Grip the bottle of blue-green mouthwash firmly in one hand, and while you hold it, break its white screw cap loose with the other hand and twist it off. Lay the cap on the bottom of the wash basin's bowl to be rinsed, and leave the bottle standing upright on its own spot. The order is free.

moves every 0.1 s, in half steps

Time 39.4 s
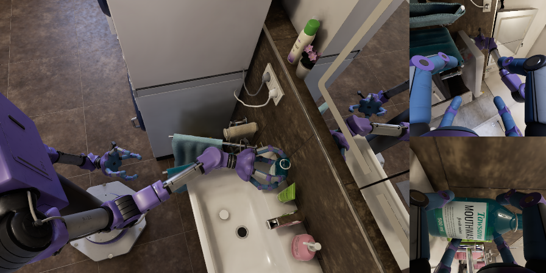C564 R593743331599500484489427432119t500424678i564499678m499562678r432502679 L428812355590459483478426564116t500567679i568500679m500432679r432499678

Rt499533494
R500500500t499522498i471515493m516472492r532488492
Rt500505500i493504499m504493499r507496499
Rt500498500i501500500m500501500r498500500
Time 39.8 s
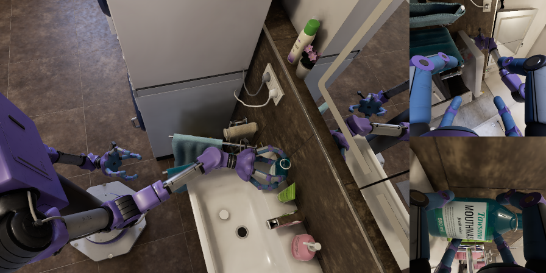C564 R593743331599500484489428432120t500424678i564498678m499563679r432503679 L428812355590459483478426564116t500567679i568500679m500432679r432499678

Rt500496500i503500500m500503500r497499500
Rt500494500i508501500m501508500r492498500
Rt500482500i527502500m501528500r478497500
Rt500485500i523502500m501525500r477497499
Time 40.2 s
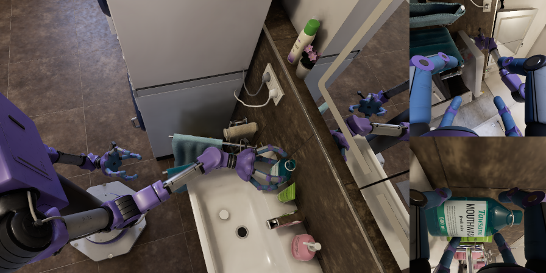C564 R593743331599500484489427432141t500414679i575499679m499574679r421502679 L428812355590459483478426564116t500567679i568500679m500432679r432499678

Rt500495500i515501500m501516500r487498500
Rt500504500i503500500r498499500
hold
Rm500499500r502500500
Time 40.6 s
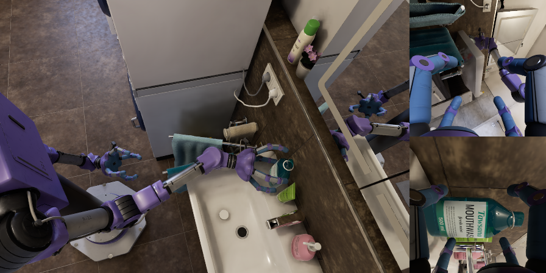C564 R593743331599500484489427432162t500409679i590500679m500590679r408500679 L428812355590459483478426564116t500567679i568500679m500432679r432499678

hold
R497500500
R489498502500498500500
R479494502500494500500
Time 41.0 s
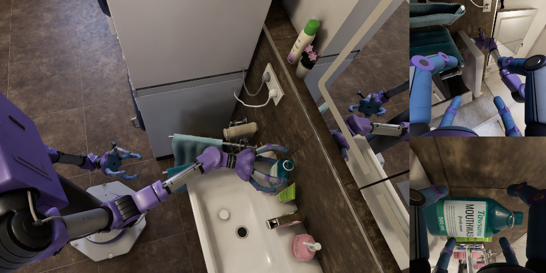C564 R592743331599500484489427432160t500410679i590500679m500590679r410500679 L428812355590459483478426564116t500567679i568500679m500432679r432499678

R465484504499492502500
R451470506499488502500
R438452504500486500500
R433436501501486498500
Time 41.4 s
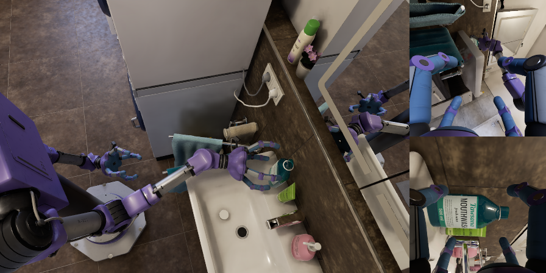C564 R582737332600501492496427432160t500410679i590500679m500590679r410500679 L428812355590459483478426564116t500567679i568500679m500432679r432499678

R441428499501486498500
R451434499501488498500
R467450498
R481468499500496497500
